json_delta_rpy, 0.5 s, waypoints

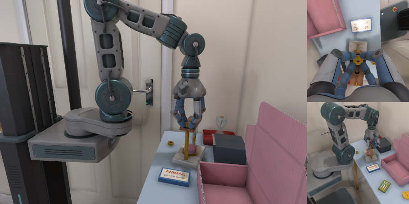R 460 -34 175, 0 0 -100, -44 90 0, 22, tips 0 -20 157, 20 0 157, 0 21 157, -20 0 158. Base. Camera 388 -638 406, -8 96 -26, 100 8 0

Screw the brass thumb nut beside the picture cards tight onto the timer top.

{"arm": {"position": {"x": -0.3, "y": 0.0, "z": -0.2}, "rotation": {"roll": 0.2, "pitch": 0.1, "yaw": -64.2}, "grip": 0.04, "thumb": {"thumb_x": 0.0, "thumb_y": 12.5, "thumb_z": -5.8}, "index": {"index_x": -17.7, "index_y": 0.0, "index_z": -8.9}, "middle": {"middle_x": 0.0, "middle_y": -16.3, "middle_z": -8.3}, "ring": {"ring_x": 19.7, "ring_y": 0.0, "ring_z": -9.9}}, "base": {"forward": -0.1, "left": 0.0, "turn_left": 0.0}}
